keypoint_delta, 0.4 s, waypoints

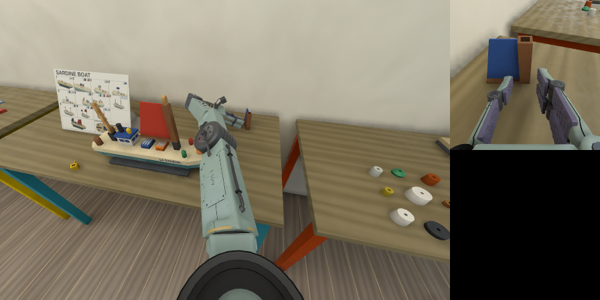R 69 475 708, 87 47 10, 12 0 -99, 38. Base. Head 12 44. Camera 1333, 0 70 72, 100 0 0

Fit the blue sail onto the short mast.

R532516503500500500501499501 B500500500
